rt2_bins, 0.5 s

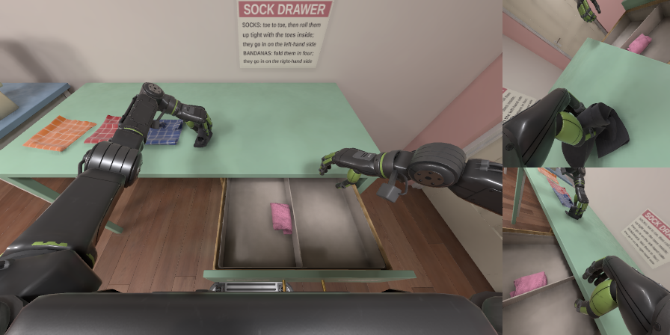R 384 -243 276, 11 10 -99, 77 62 15, 42, tips 15 18 125, 21 76 125, 4 75 125, -13 76 122, -27 78 109. L 650 192 229, 21 -18 -96, 4 98 -17, 11, tips 14 -27 125, 22 -53 126, 2 -52 127, -13 -50 123, -27 -49 109. Base. Head 0 52. Camera 98 -1 694, 61 0 -79, 0 -100 0

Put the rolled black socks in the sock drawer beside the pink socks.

0 128 128 128 128 128 128 143 128 128 128 128 128 128 128 128 128 128 128 128 128 128 128 108 121 168 128 132 130 255 128 128 128 128 128 128 128 128 128 128 128 128 128 128 128 128 128 128 128 128
